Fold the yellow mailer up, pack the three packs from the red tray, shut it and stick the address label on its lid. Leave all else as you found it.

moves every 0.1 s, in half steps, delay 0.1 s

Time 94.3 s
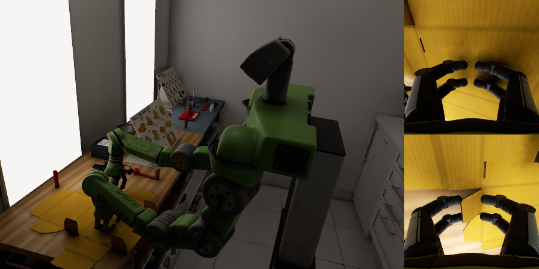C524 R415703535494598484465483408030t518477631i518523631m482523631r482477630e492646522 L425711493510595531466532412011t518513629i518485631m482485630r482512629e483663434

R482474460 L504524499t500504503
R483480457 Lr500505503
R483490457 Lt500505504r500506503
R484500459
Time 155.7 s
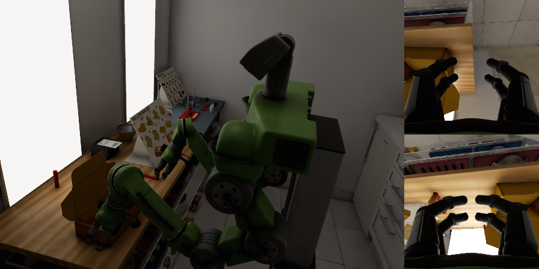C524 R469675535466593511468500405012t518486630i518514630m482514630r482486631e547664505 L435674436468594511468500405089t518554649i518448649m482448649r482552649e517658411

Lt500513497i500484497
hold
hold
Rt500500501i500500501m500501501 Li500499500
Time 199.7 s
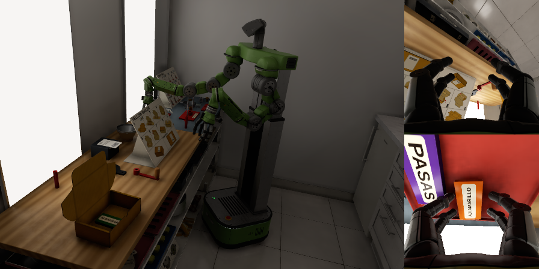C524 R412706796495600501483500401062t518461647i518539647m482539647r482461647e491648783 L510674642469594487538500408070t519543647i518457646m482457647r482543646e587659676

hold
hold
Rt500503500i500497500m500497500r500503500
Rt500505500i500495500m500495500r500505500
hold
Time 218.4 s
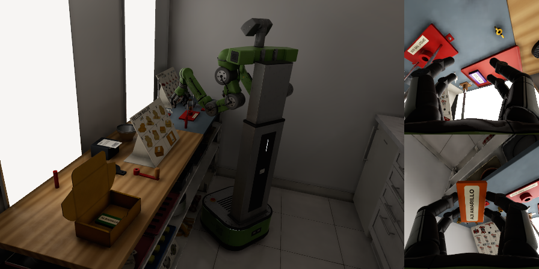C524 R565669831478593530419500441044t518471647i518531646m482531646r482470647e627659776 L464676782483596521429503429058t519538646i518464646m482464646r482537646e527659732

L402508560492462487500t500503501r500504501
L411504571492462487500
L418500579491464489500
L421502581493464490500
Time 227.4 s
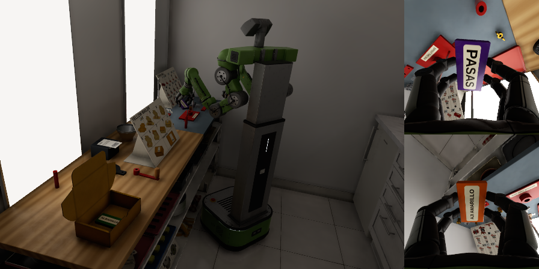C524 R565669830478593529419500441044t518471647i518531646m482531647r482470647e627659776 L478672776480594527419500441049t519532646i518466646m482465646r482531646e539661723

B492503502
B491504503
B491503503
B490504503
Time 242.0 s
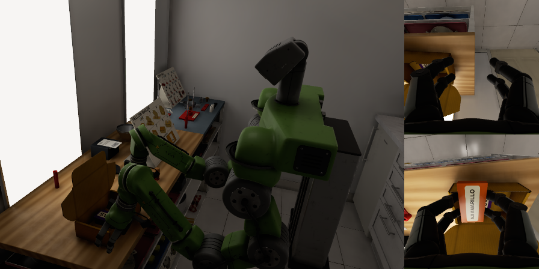C524 R443678500489599504469501405044t518472646i518532646m482531647r482471646e524647501 L442674434467594510470500404066t519541647i518459646m482459646r482541647e519664413

R395518478492500488500
R402518480495500489500
R439508485 L502498499500500500500
hold
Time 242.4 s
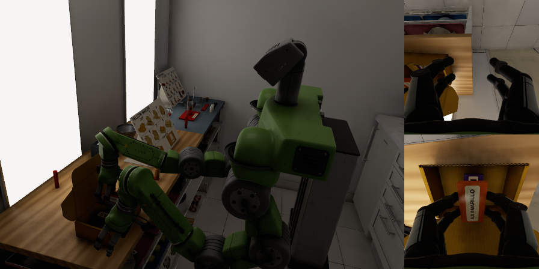C524 R421682495500600501469501405044t518472646i518532646m482531647r482471646e497636499 L442675433468594510471500404066t519541647i518459646m482459646r482541647e520664412

hold
hold
hold
R499500503 L501500502
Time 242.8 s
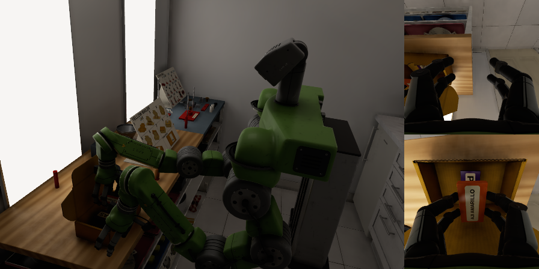C524 R422682495498600500469500405044t518472646i518532646m482531647r482471646e498637499 L443674433467594510471500404066t519541647i518459646m482459646r482541647e520664412

L501500502
L501500504
hold
hold
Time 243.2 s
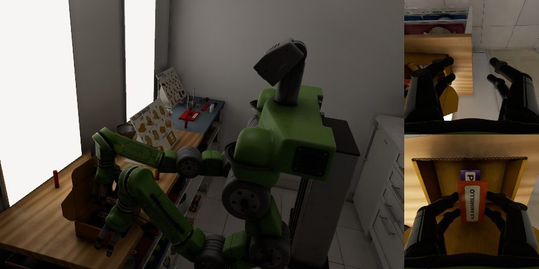C524 R421682495498600500469500405044t518472646i518532646m482531647r482471646e498637499 L442675433468594510471500404066t519541647i518459646m482459646r482541647e520665412

hold
hold
R504528501
R507558502499502498500
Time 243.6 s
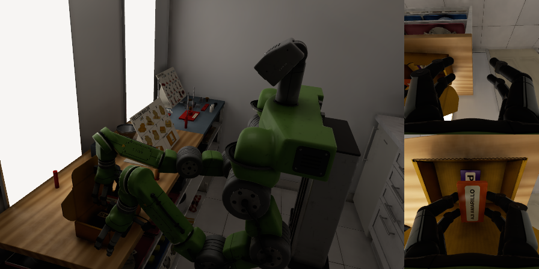C524 R421684495498600500469500405044t518472646i518532646m482531647r482471646e498638499 L442674433467594510471500404066t519541647i518459646m482459646r482541647e520665412

R509576503
R508568504500504500500
R507556502500502500500
R504536501
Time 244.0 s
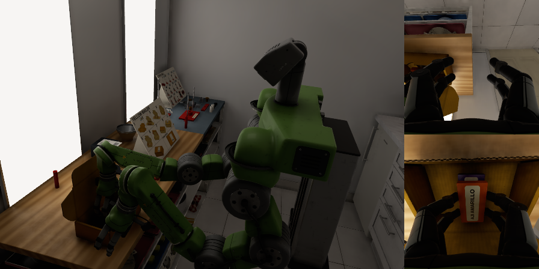C524 R423699495500600500468500405044t518472646i518532646m482531647r482471646e500646499 L442674433467594510471500404066t519541647i518459646m482459646r482541647e520665412

R502516499
R504504501
hold
hold
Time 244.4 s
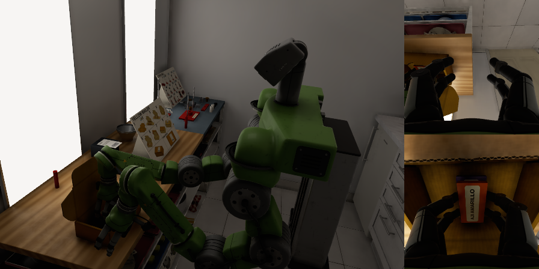C524 R423700495499600500468500405044t518472646i518532646m482531647r482471646e500647499 L442674433467594510471500404066t519541647i518459646m482459646r482541647e520665412

Rt500510498i500483496m500483496r500514497
Rt500503499i500494499m500494499r500505499
Rt500499500i500501500m500501500r500499500
Rr500499500
Rt500499500i500502500m500502500r500499500
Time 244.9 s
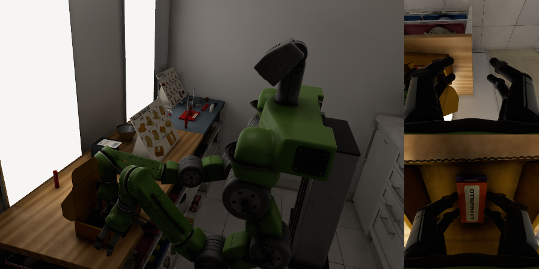C524 R423701495499600500468500405047t518470647i518533647m482533647r482469646e500647499 L442674433467594510471500404066t519541647i518459646m482459646r482541647e520665412

Rt500498500i500502500m500502500r500498500
Rt500494500i500506500m500505500r500494500
Rt500493500i500506500m500505500r500494500
Ri500503500m500503500
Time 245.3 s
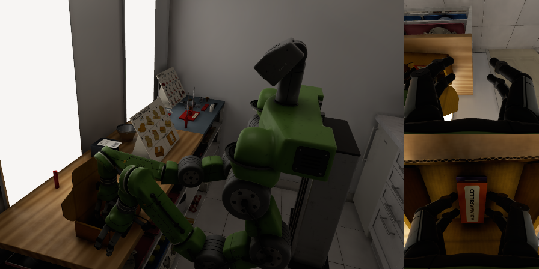C524 R423701495500600500468500405055t518466647i518537647m482536647r482466646e500647499 L442674433467594510471500404066t519541647i518459646m482459646r482541647e520665412

hold
Ri500499500
hold
R502492499
R502454499
R505412503
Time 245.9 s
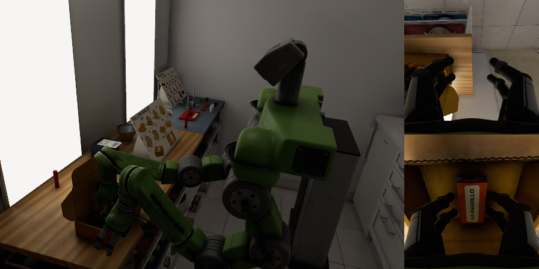C524 R423700495500600500468500405060t518462647i518538647m482538647r482463646e500646499 L442674433467594510471500404066t519541647i518459646m482459646r482541647e520665412

R519398515502500506500
R540410527503500510500
R567442546504498511500
R585468559504498513500
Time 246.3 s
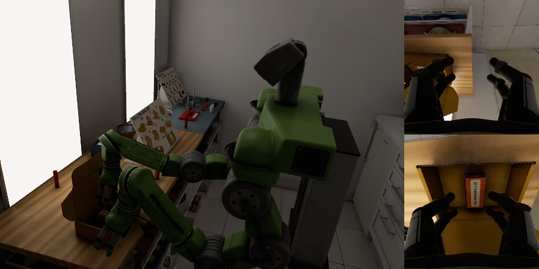C524 R427681499494600501468499405060t518462647i518538647m482538647r482463646e507643501 L442674433468594510470500404066t519541647i518459646m482459646r482541647e520664412

R594486567506498513500
R595488569506500513500
R595490569506500513500e598526518
R595490569506500513500e596524514
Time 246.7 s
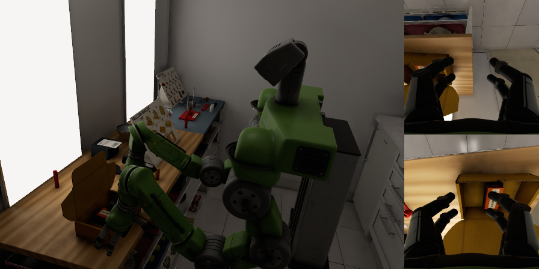C524 R446677512482598505469499405060t518462647i518538647m482538647r482463646e528651505 L442674434468594510470500404066t519541647i518459646m482459646r482541647e520664412

R594490567506498513500e597522510
R594490567506498513500
R594490567506498513500 L502498499
R588492563505500511500
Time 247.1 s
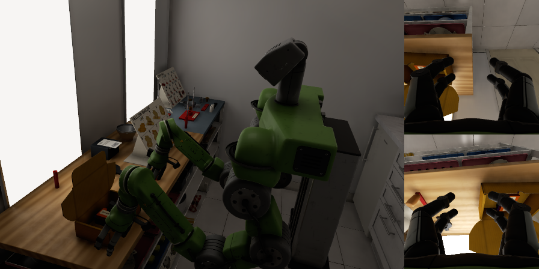C524 R462675524473596507470499405060t518462647i518538647m482538647r482463646e543655507 L442674434468594510470500404066t519541647i518459646m482459646r482541647e520664412

R559494541504500507500
hold
R504500501
hold
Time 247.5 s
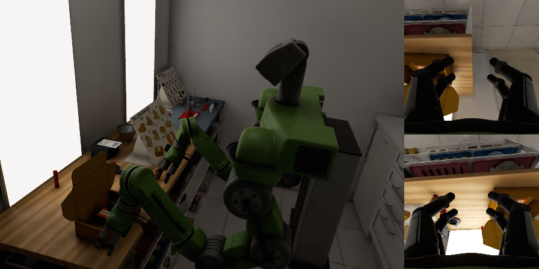C524 R474674533467594510471499404060t518462647i518538647m482538647r482463646e554658506 L442674434467594510471500404066t519541647i518459646m482459646r482541647e520665412

L502498499
R504490499e500488500 L504488499e500492500
R504474499e500474500 L504474499e500476500
R502458499e498458501 L502458499e500460500
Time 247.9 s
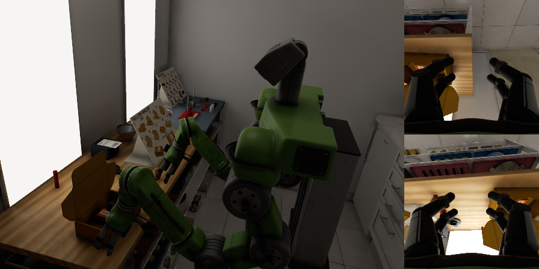C524 R474673533467594510471500404060t518462647i518538647m482538647r482463646e554656506 L442673433467594510470500404066t519541647i518459646m482459646r482541647e520662412

R502448499e498450501 L502446499e498448501
R502440499e496444501 L502440499e498442501
R502446499e498448501 L502446499e498448501
R503452501e498452501 L502452499e500454500
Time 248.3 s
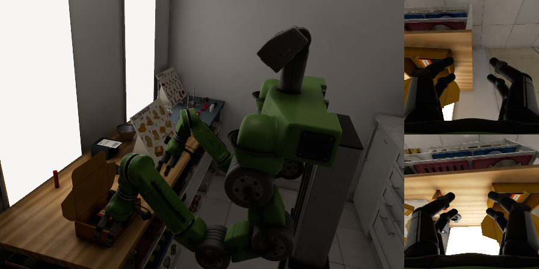C524 R474663533467594510471500404060t518462647i518538647m482538647r482463646e554648506 L442663433467594510471500404066t519541647i518459646m482459646r482541647e520654412

R503456501e500456500 L502456499e500456500
R502460499e502460499 L502462499e502460499
R502474499e503470497 L502476499e503474501
Re502488499
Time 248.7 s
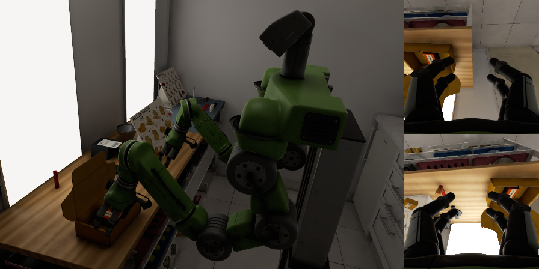C524 R474653533467594510471500404060t518462647i518538647m482538647r482463646e555637506 L442654434468594510471500404066t519541647i518459646m482459646r482541647e520644412

Re499498498 Le500498500
hold
R502498499
hold
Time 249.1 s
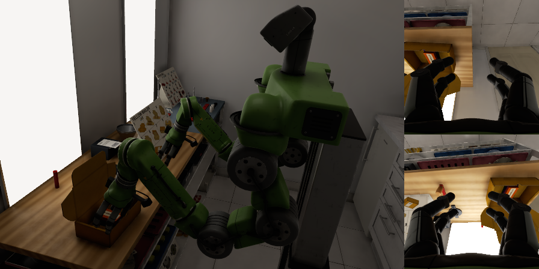C524 R473653533467594510471500404060t518462647i518538647m482538647r482463646e555636506 L442653433467594510471500404066t519541647i518459646m482459646r482541647e520643412

R483498499502484499500t500506500i500494500m500494500r500505500 L486496510500518500500t500494500i500506500m500506500r500494500
R448498499501452497500t500511500i500489500m500489500r500511500 L458496532497550499500t500489500i500511500m500511500r500489500
R419498502501428496500t500512500i500488500m500488500r500512500 L431498548497572497500t500488500i500512500m500512500r500488500
R408500506500420494500t500503499i500495499m500495499r500505499 L420498554497582497500t500490500i500512500m500512500r500489500
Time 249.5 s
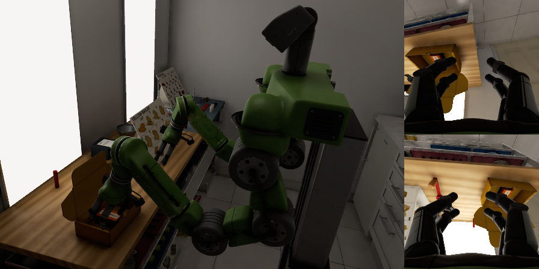C524 R467653533467594503491501400046t518469647i518532647m482531647r482469646e550635507 L437653438471594516450499413051t519533647i518466646m482465647r482534647e516642413

R405500504501420496500t500508498i500488497m500488497r500511497 L418498554497584497500t500496499i500506499m500506499r500494499
R409498503501420497500t500501500i500499500m500499500r500500501 L422496553497584499500t500498500i500501500m500501500r500498500
R411494502501420497500t500506499i500493499m500493499r500506499 L424494553497582499500t500498500i500502500m500502500r500498500
R412494506501418497500t500499501i500502501m500503501r500498501 L424492551497582499500t500493498i500509498m500509498r500491498
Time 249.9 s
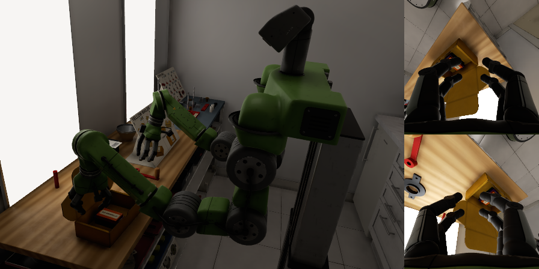C524 R447654533475596487546500411032t518475646i518524645m482523646r482476646e532626515 L420653449488596526410500456038t519527646i518473646m482473646r482527646e497632417

R413494508499420498500m500502501r500499501 L422492547498582501500t500499500i500501500m500502500r500498500
R414496512499424498500i500503501e438460523 L422496545498578501500t500497499i500504499m500504499r500496499e405400531
R416496511502434499500e445478519 L425498542498568501500t500503501i500497501m500497501r500503501e408398533
R419496510502450499500 L429494541500552500500i500498501
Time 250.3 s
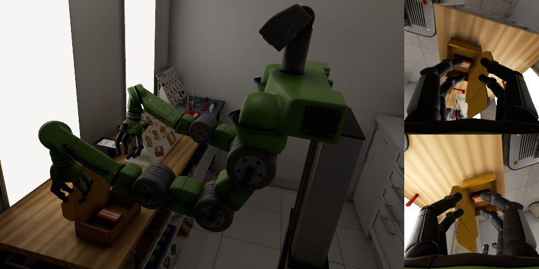C524 R427653535489596476588499453034t518475646i518525646m482525647r482475647e505611524 L403653460507597525401503516030t519523646i518477645m482477646r482522646e472609425

R428496510501466497500e411418523 L436496537501534502500
R454490506500482500500 L459490523501518504500
hold
R506496498
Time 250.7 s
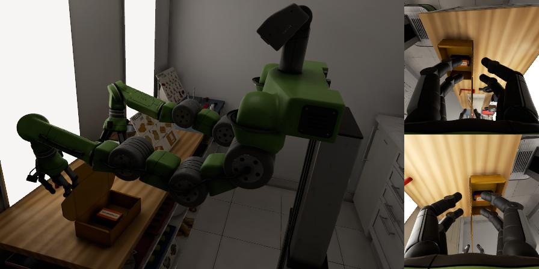C524 R417653537496597474595496468034t518475646i518525646m482525647r482475647e494600527 L393653466512596524405504532034t519525646i518475646m482475646r482524646e461599429

hold
hold
hold
R500502500
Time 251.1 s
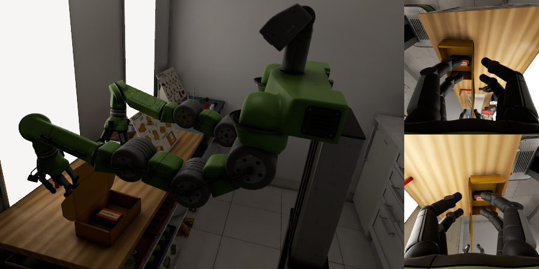C524 R418652537494597475595497468034t518475646i518525646m482525647r482475647e494600527 L394652465511597524405502532034t519525646i518475646m482475646r482524646e462599429

R502502499 L503500497
L505498496
hold
hold
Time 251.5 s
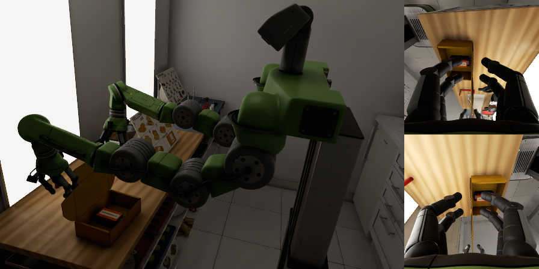C524 R417653537494597475595497468034t518475646i518525646m482525647r482475647e494600527 L394652465511596524405503532034t519525646i518475646m482475646r482524646e462600429

hold
R501530489501500502500t500505500i500496500m500495500r500506500e495530497 L506530506t500496500i500505500m500504500r500496500e494494502
R499560482 L508558512501500502500
R500570479i500496500m500495500r500506500 L509566514t500496500m500504500r500496500
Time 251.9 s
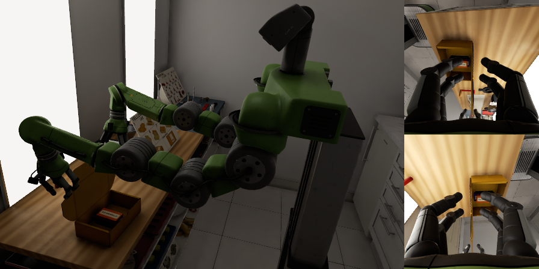C524 R417657536494597475595498468030t518477646i518523646m482523647r482477647e494602527 L394656466511596524405503532030t519523646i518477647m482477646r482523646e462599429

R499550484t500505500i500496500m500495500r500506500 L508552512t500496500i500505500m500504500r500496500
R503530489i500496500m500495500r500506500 L508530506t500496500i500505500m500504500r500496500
Rt500504500i500496500m500495500r500506500 L507510502t500496500i500505500m500504500r500496500
Rt500505500i500496500m500495500r500506500 Lt500496500i500505500m500504500r500496500
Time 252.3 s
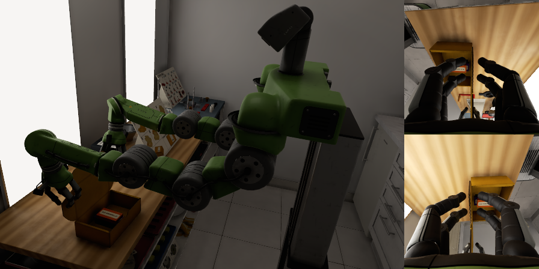C524 R416666533494597475595498468019t518484646i518518646m482516647r482485647e494610525 L395666468510597524405502532018t519518646i518484647m482482646r482518646e463605430

Ri500496500m500495500r500506500 Lt500496500i500505500m500504500r500496500
Rt500505500i500496500m500495500r500506500 Lt500496500i500505500m500504500r500496500
Rt500505500i500496500m500495500r500506499 Lt500496500i500505500m500504500r500496500
Ri500496500m500494500r500506499 Lt500496500i500505500m500504500r500496500
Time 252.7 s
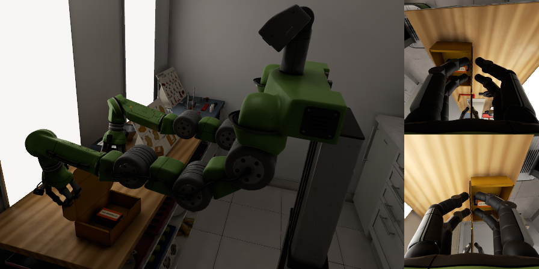C524 R416666533494597475595498468010t518489646i518514646m482511647r482490647e494610525 L395666468510597524405502532009t519513646i518488647m482486646r482514646e463605430

Rt500505500i500496500m500494499 Lt500496500i500505500m500504500r500496500
Rt500505500i500496500m500499499r500501499 Lt500496500i500505500m500504500r500496500
R504498499500504500500i500495500m500500499r500500499 L506498498500496500500t500496500i500505500m500504500r500495500
R510498497500522500500t500499500i500495500e496496501 L511498496500476500500t499500500i500500499m500504500r500495500e511544496
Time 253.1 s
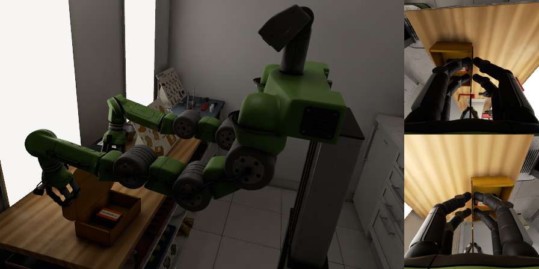C524 R416666533494597475595498468001t518494647i518510647m482509647r482492647e495610525 L395666468510597524405502532001t519509647i518492647m482491646r482509646e463605430

R517498495502546499500t500504498i500494497m500490497r500508497 L519498494498454501500i500500499m500505500r500495500
R524498489503564501500t500510495i500488494m500482493r500515494 L526500496498436501500t500495498i500507497m500505498r500496498
R524498484503574501500t500516492i500484491m500477489r500520490 L531498499500426500500t500489496i500515494m500512494r500490495
R521498481500578500500r500518491 L532498503500422500500t500484492i500520490m500519489r500483490
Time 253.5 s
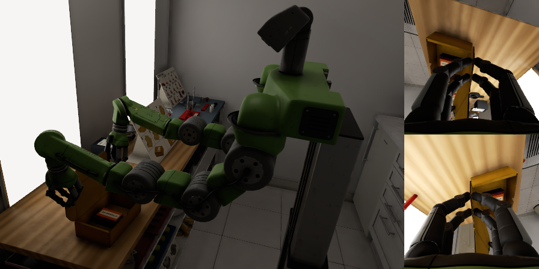C524 R419666532485597480578499438000t518493647i518507646m482509647r482495646e500615522 L397665468500597525400501498000t518510647i518495646m482491647r482507647e469616429

R518498478500578500500 L529500506499422498500t500483492m500520489
R513498475500578500500 L524500511499422498500m500519490
R511500474500578500500 L523500514500422500500t500485493
R514502471502578506500 L528500516504422507500
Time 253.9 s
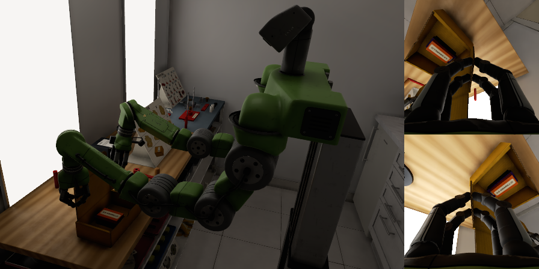C524 R422666528476597493527499404000t518494647i518507646m482508647r482495646e510627515 L403666469486597520420501440000t518509647i518496646m482492646r482506646e481629429

R519504467502574514500 L534504515506424513500
R521504466501572518500 L538506513509428516500
R519508467502568520500 L536508514512432517500
R520512471502556527500 L535512510515444522500
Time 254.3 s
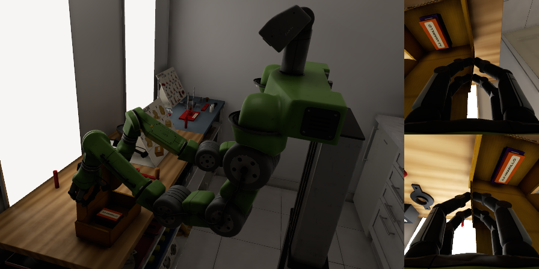C524 R425667522465593510476501403000t518494646i518507646m482508647r482495646e518637508 L409666471467593513460499408000t518509647i518496646m482493646r482507646e492639430

R525518473504542532500 L535518504517456528500
R535524477508524539500i500485493r500519490 L541524496519476536500
R540530481512508545500 L543530491517492543500
R544536486516496545500 L542536487515504548500
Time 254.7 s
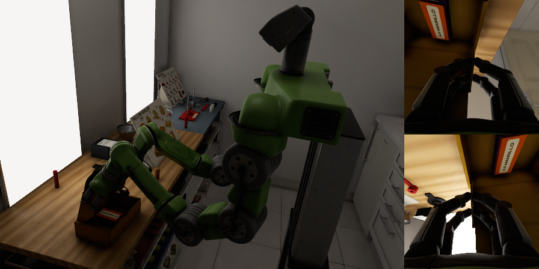C524 R431671518445581522457496410000t518494646i518507646m482508647r482495646e537650503 L416671471444581515479504402000t518509647i518496646m482493646r482507646e510652424

R538538488519490542500 L538536486512510546500
R525526492515492527500 L524524490508508531500
R509512495506496513500
hold
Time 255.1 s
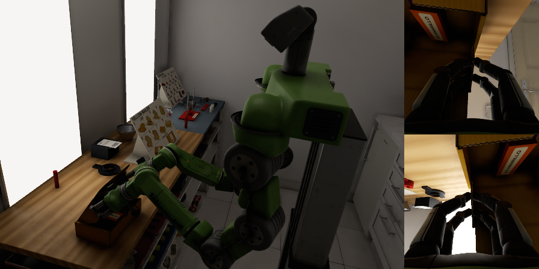C524 R436675517429566526462496408000t518494646i518507646m482508647r482494646e553658502 L421675469428566522474504403000t518509647i518496646m482493646r482507646e525660415

R498502501
Lt500488495i500513494m500513494r500487494
Lt500496498i500505498m500505498r500495498
Lt500501500i500499500m500499500r500501500
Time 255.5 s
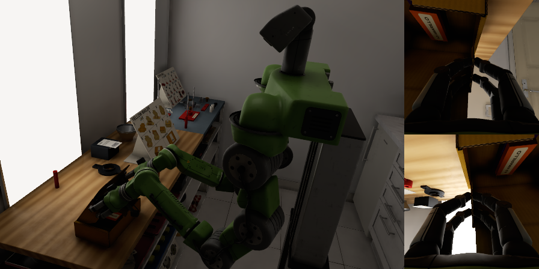C524 R436676517429566526462496407000t518494646i518507646m482508647r482495646e554658502 L420675469428566522474504403000t518509647i518496646m482493646r482507646e525660415

L503498501501500502500t500501500i500499500m500499500r500501500
Lt500501500i500498500m500498500r500501500
Lt500502500i500498500m500498500r500502500
L502500499t500505499i500493500m500494500r500505499
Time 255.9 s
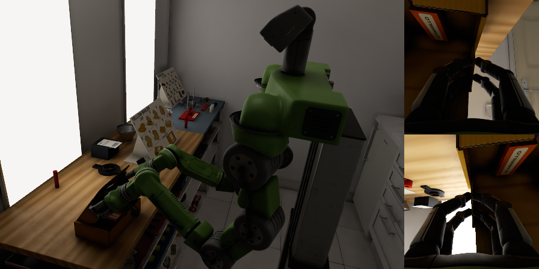C524 R436676517429566526462496407000t518494646i518507646m482508647r482495646e554658502 L420675469428566522474504403003t518513647i518494646m482491646r482510647e525660415

Lt500511499i500486500m500489500r500512499
Ri500486493r500520489 Lt500511498m500490500
Lt500506499r500507500
Lt500499500m500496500
